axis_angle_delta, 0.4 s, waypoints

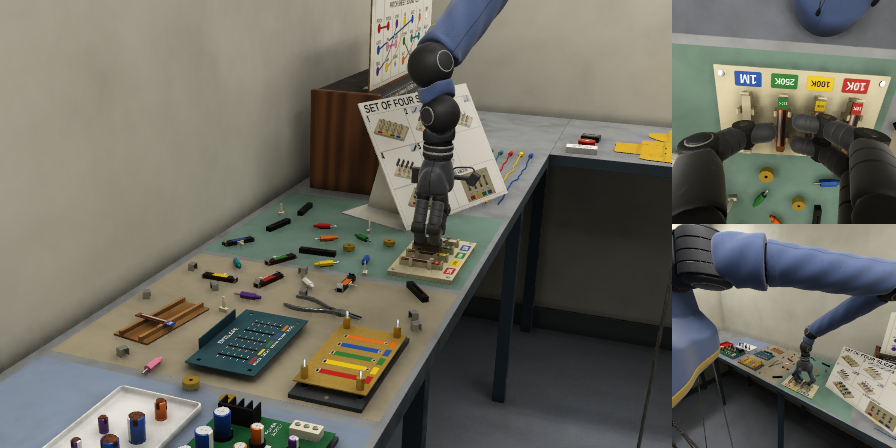R 403 -564 881, 0 0 -100, 51 86 0, 17, tips 0 -21 159, 15 19 160, -15 19 160. Base. Camera 902 998 1465, -18 -93 -32, -98 18 2

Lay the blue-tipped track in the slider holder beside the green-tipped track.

position: 2.9 1.3 3.8; rotation: 0.20 0.61 0.77 0.6; gripper: 1.6; thumb: 0.0 0.1 0.0; index: 0.0 0.0 0.0; middle: 0.0 0.0 0.0
base: 0.0 0.0 0.0
